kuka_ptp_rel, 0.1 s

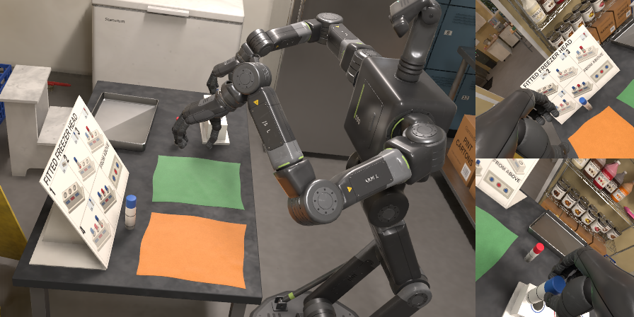R joints 95 88 -99 119 -117 58 -135, 417 -403 192, 0 0 -100, 100 -9 0, 19, tips 15 31 124, 21 66 126, 4 66 125, -12 61 122, -28 63 109. L joints 73 27 -38 94 50 -102 28, 546 150 347, 0 0 -100, -97 24 0, 43, tips 15 -18 124, 21 -76 125, 4 -76 125, -12 -77 122, -27 -79 109. Torso joints 389. Base. Camera 676 1233 1033, -18 -82 -55, -98 12 14

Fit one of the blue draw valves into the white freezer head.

R: PTP_REL {A1 -0.43, A2 0.54, A3 0.02, A4 -0.99, A5 0.43, A6 -1.10, A7 -1.47}
R: GRIP(4.1)
L: GRIP(43.9)
